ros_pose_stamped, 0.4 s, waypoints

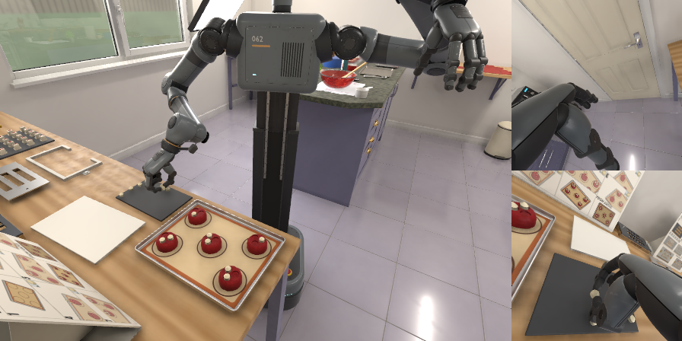R 400 -346 37, 0 1 -100, 69 -73 -1, 1, tips 16 32 107, 25 56 108, 6 44 67, -13 41 59. L 440 358 445, 0 -2 -100, -97 -24 0, 96, tips 17 13 122, 29 -106 123, 6 -107 125, -18 -107 121. Base. Camera 1081 56 572, -84 -11 -53, -14 99 2
right_pose: {position: {x: 0.4003, y: -0.3457, z: 0.0367}, orientation: {x: -0.930, y: -0.369, z: -0.002, w: 0.004}}
right_gripper: {position: 0.0011}
right_thumb: {thumb_x: 0.0165, thumb_y: 0.0321, thumb_z: 0.1070}
right_index: {index_x: 0.0247, index_y: 0.0557, index_z: 0.1085}
right_middle: {middle_x: 0.0056, middle_y: 0.0437, middle_z: 0.0669}
right_ring: {ring_x: -0.0133, ring_y: 0.0406, ring_z: 0.0589}
left_pose: {position: {x: 0.4397, y: 0.3577, z: 0.4454}, orientation: {x: 0.788, y: -0.615, z: 0.004, w: 0.006}}
left_gripper: {position: 0.0960}
left_thumb: {thumb_x: 0.0169, thumb_y: 0.0127, thumb_z: 0.1220}
left_index: {index_x: 0.0291, index_y: -0.1060, index_z: 0.1235}
left_middle: {middle_x: 0.0056, middle_y: -0.1069, middle_z: 0.1246}
left_ring: {ring_x: -0.0180, ring_y: -0.1070, ring_z: 0.1210}
base: {forward: 0.0000, left: 0.0000, turn_left: 0.000}

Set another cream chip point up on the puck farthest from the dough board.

right_pose: {position: {x: 0.4376, y: -0.2725, z: 0.0640}, orientation: {x: -0.893, y: -0.450, z: -0.002, w: 0.003}}
right_gripper: {position: 0.0000}
right_thumb: {thumb_x: 0.0181, thumb_y: 0.0373, thumb_z: 0.1049}
right_index: {index_x: 0.0238, index_y: 0.0500, index_z: 0.1054}
right_middle: {middle_x: 0.0056, middle_y: 0.0447, middle_z: 0.0639}
right_ring: {ring_x: -0.0133, ring_y: 0.0419, ring_z: 0.0564}
left_pose: {position: {x: 0.4398, y: 0.3576, z: 0.4452}, orientation: {x: 0.788, y: -0.615, z: 0.004, w: 0.006}}
